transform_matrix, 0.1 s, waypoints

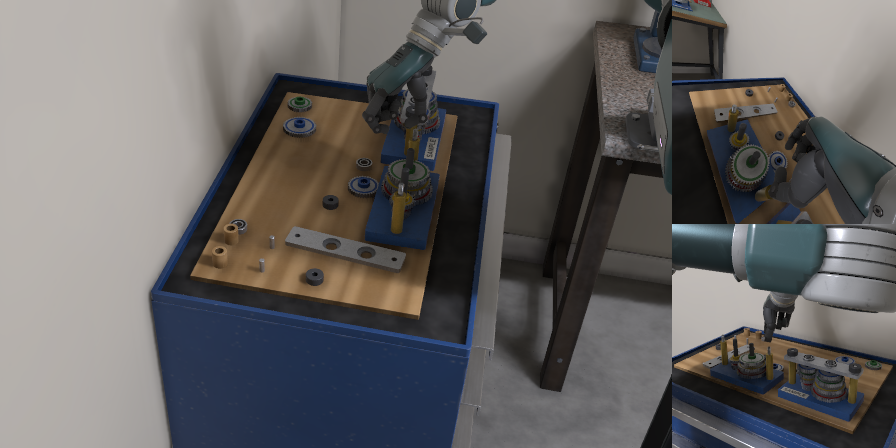R 449 -174 125, -11 15 -98, 80 59 0, 16, tips 17 25 106, 17 69 107, 7 44 74, -10 40 64, -22 39 58. Base. Camera 334 950 831, 14 -77 -62, -98 -21 3
matrix: -0.584 0.804 -0.112 0.449 0.789 0.595 0.154 -0.174 0.190 0.002 -0.982 0.125; gripper: 0.016; thumb: 0.017 0.025 0.106; index: 0.017 0.069 0.107; middle: 0.007 0.044 0.074; ring: -0.010 0.040 0.064; little: -0.022 0.039 0.058
base: 0.000 0.000 0.000

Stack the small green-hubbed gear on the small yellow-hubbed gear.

matrix: -0.438 0.895 -0.079 0.520 0.878 0.445 0.175 -0.249 0.192 0.007 -0.981 0.098; gripper: 0.015; thumb: 0.017 0.025 0.107; index: 0.017 0.069 0.108; ring: -0.010 0.040 0.065; little: -0.021 0.039 0.059
base: -0.001 -0.001 -0.001
